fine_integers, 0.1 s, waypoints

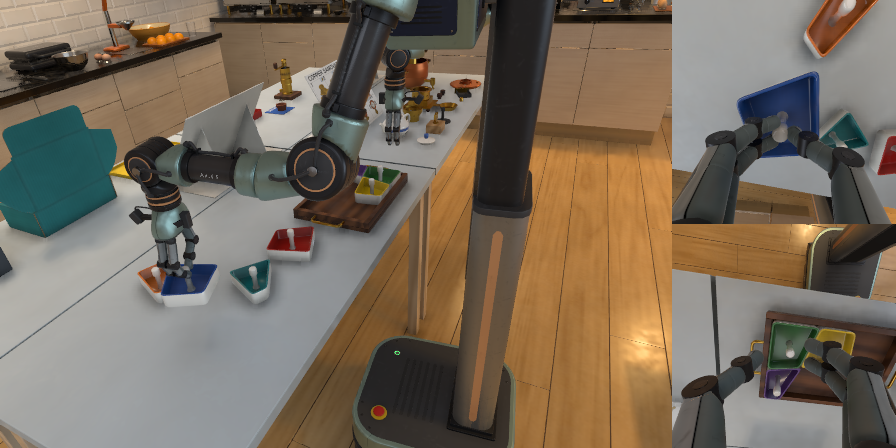R 208 -359 172, 0 0 -100, -7 100 0, 44, tips 0 -31 145, 12 30 147, -12 30 146. L 476 348 149, 0 0 -100, 7 -100 0, 6, tips 0 11 144, 12 -12 146, -12 -13 146. Base. Camera -94 922 686, 32 -79 -53, -94 -33 -7
20825,-35886,17229,1169,-31351,31,4431,0,-3121,14522,1152,3028,14658,-1152,3012,14647,47594,34769,14889,31391,1156,67,603,0,1095,14374,1151,-1181,14564,-1152,-1256,14581,0,0,0

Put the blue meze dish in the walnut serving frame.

20786,-35846,17274,1165,-31361,38,4480,0,-3102,14512,1151,3152,14640,-1151,3131,14633,47648,34756,15044,31386,1153,84,0,0,-418,13575,1152,18,14063,-1151,143,13982,-1162,1087,-825
